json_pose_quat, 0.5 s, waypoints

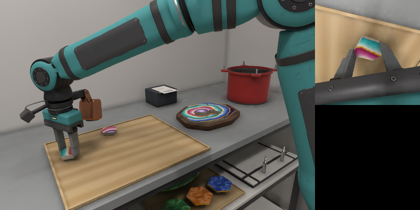R 637 415 35, 0 0 -100, 94 35 0, 49. Camera 23 556 359, 74 -58 -33, -63 -78 -4
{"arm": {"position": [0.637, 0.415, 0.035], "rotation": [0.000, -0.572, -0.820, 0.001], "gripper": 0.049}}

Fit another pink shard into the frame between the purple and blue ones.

{"arm": {"position": [0.623, 0.339, 0.065], "rotation": [0.000, -0.452, -0.892, 0.002], "gripper": 0.039}}
